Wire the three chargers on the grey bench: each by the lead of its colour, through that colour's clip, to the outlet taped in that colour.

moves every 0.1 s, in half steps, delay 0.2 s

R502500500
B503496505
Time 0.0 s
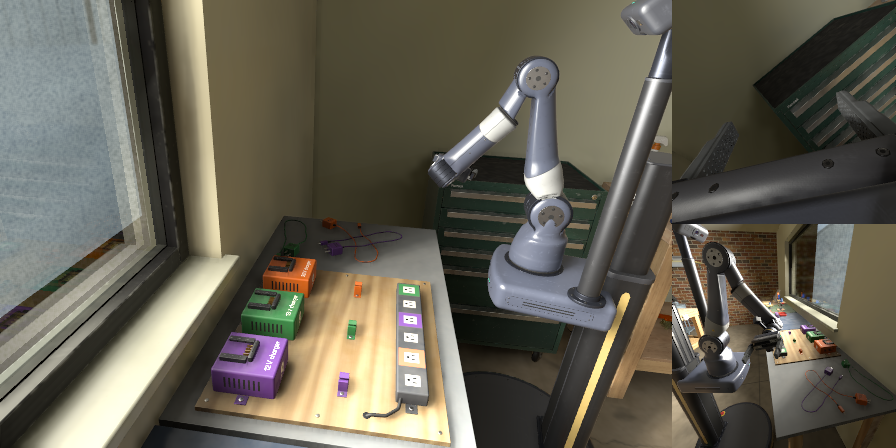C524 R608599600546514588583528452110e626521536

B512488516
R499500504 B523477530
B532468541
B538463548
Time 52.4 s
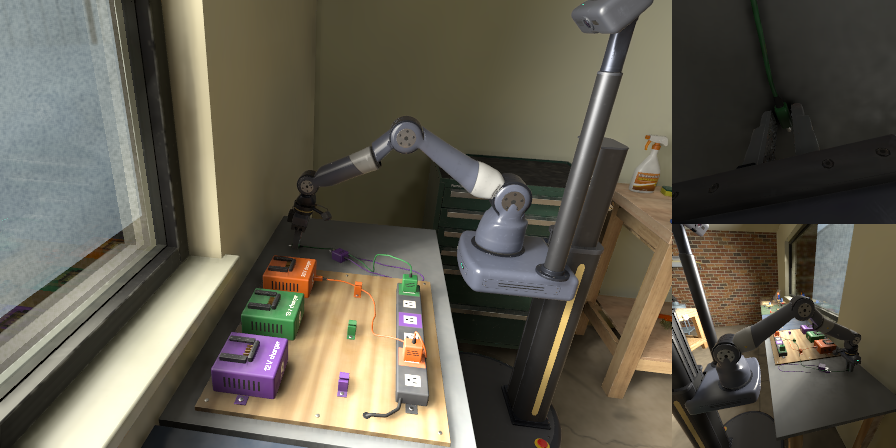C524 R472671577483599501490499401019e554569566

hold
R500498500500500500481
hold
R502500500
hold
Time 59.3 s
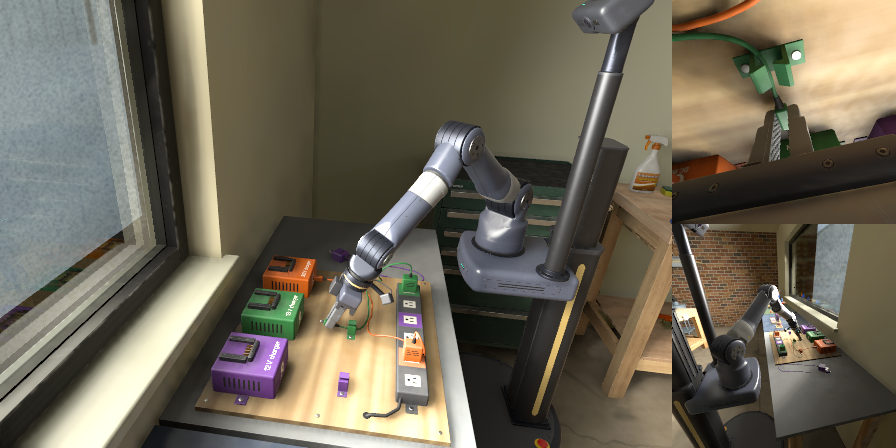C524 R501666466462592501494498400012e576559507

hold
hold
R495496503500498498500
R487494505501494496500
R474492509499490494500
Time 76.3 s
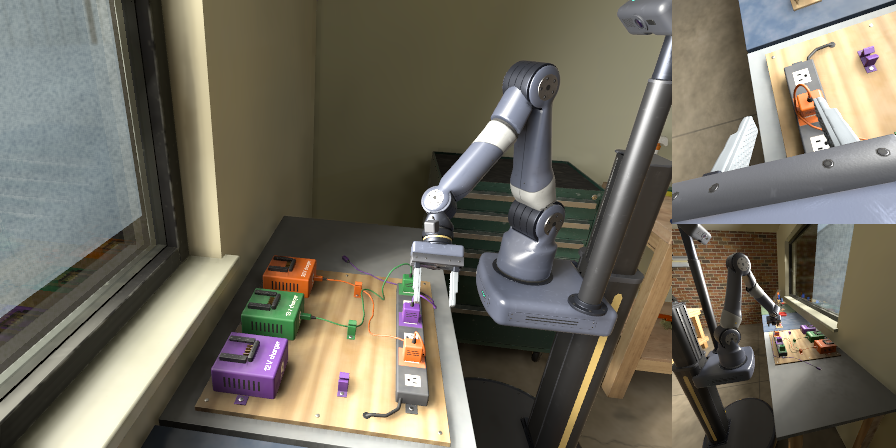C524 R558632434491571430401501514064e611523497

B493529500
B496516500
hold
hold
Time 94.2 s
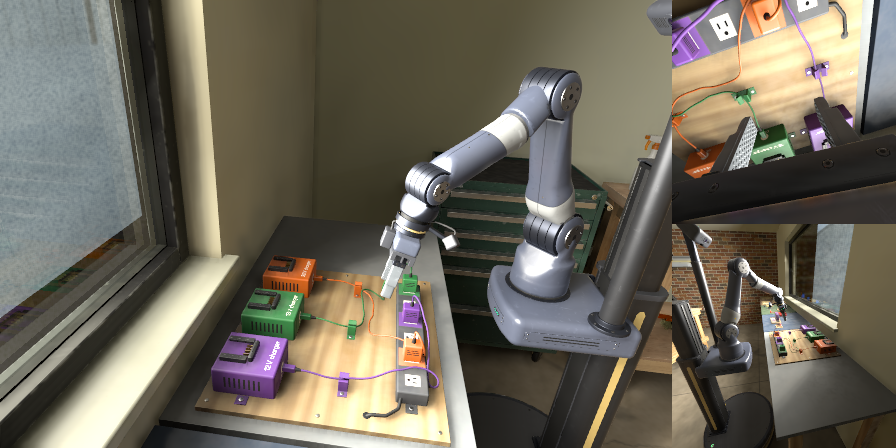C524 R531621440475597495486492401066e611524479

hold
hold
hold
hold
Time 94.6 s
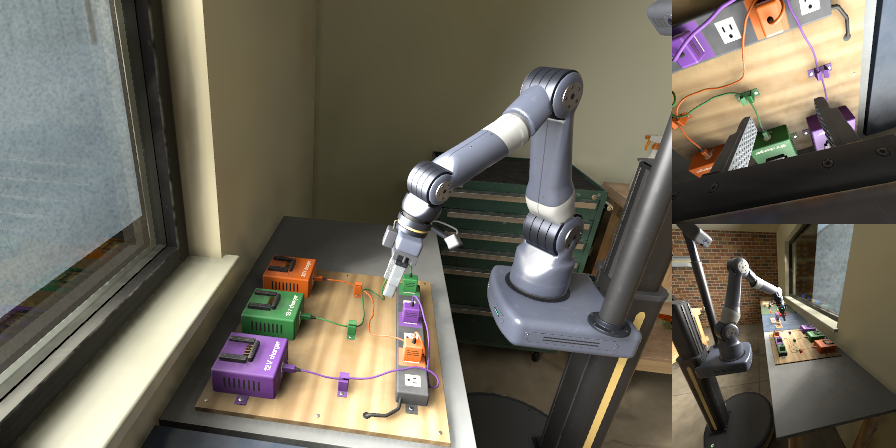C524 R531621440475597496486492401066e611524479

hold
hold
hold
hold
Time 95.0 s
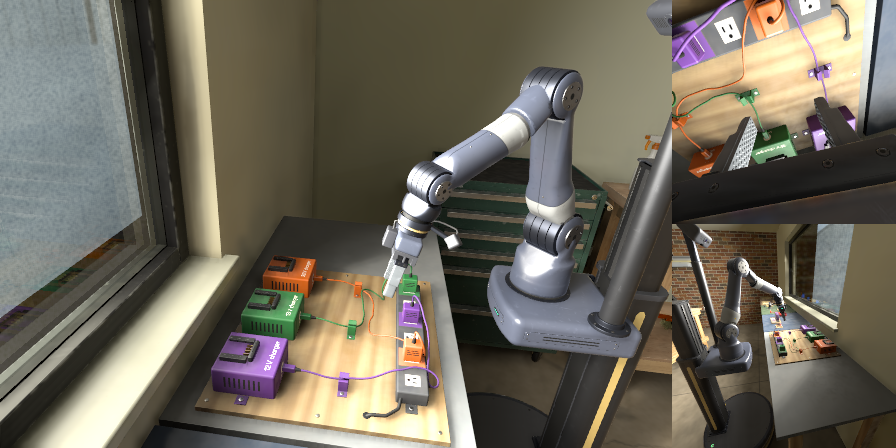C524 R531621440475597496486492401066e611524479

done
